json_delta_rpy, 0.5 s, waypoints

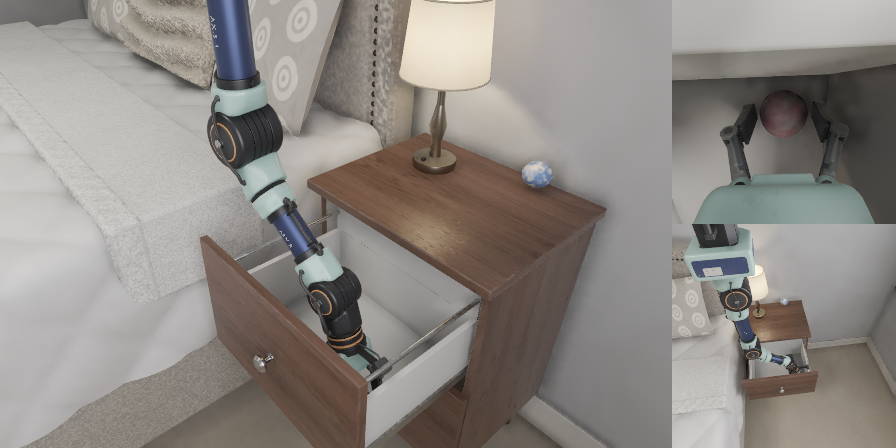R 23 -279 503, 0 -34 -94, -100 0 0, 71. Base. Camera -398 -702 1309, 53 63 -56, 76 -65 0

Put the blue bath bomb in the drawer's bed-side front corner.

{"arm": {"position": {"x": 11.2, "y": 9.5, "z": 192.5}, "rotation": {"roll": 0.1, "pitch": 0.0, "yaw": 5.4}}}
